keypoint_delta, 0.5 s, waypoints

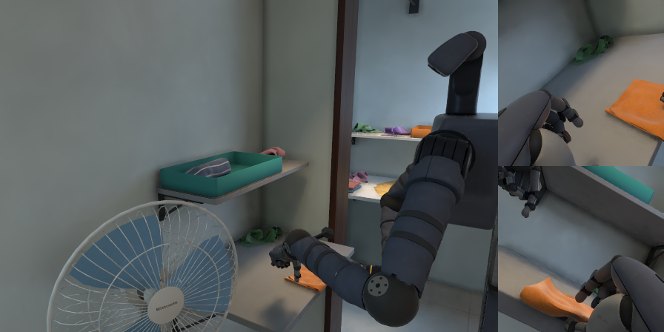R 263 636 1141, -76 61 23, -52 -78 35, 11, tips 15 28 124, 16 64 125, 6 43 74, -10 40 66, -21 39 59. L 128 547 1025, 15 95 28, 40 20 -90, 33, tips 15 -13 124, 15 -80 125, 6 -44 75, -10 -40 66, -21 -39 59. Base. Camera 1419, 0 21 98, 100 0 0

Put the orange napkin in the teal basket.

R505505497490488507501502499t499507501i500494501m499500501r499500500l500500500 L500500500502501496498499504t500500500i500500500m500500499r500500500l500500500 B500500500
